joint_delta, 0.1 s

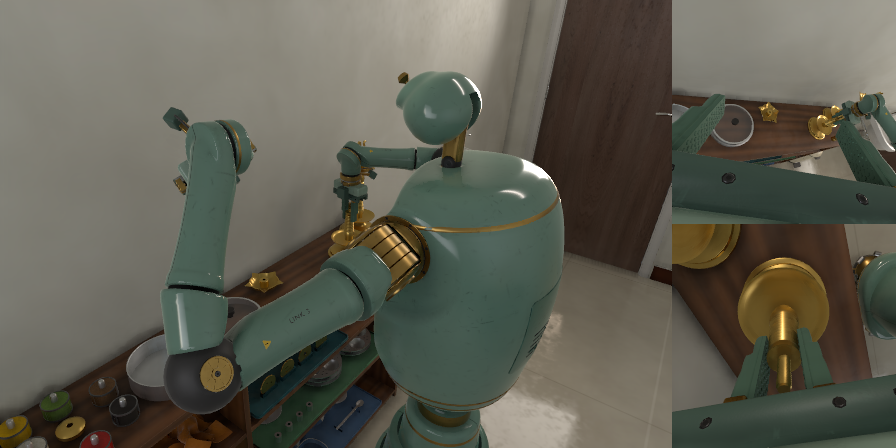R joints 77 51 -73 83 -138 109 94, 534 -343 944, 0 0 -100, -99 14 0, 27. L joints 40 80 21 131 -101 90 16, 382 295 1322, 72 -51 -47, -35 -85 39, 110. Torso joints 347. Base. Camera -266 792 1621, 54 -71 -45, -79 -61 2

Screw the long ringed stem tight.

R469497548505461527773488 L500499502501500501501500 B500500500
